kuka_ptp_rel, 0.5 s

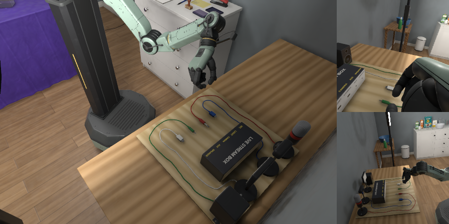R joints -3 35 92 -50 -111 100, 704 -135 957, 42 -20 -88, -40 -92 2, 7, tips 22 38 129, 24 75 130, 8 52 89, -13 49 80. Torso joints 574. Camera 868 -797 1577, -30 57 -77, 88 47 1

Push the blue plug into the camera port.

PTP_REL {A1 -5.05, A2 -0.89, A3 -2.06, A4 -0.06, A5 0.92, A6 5.35}
GRIP(6.8)
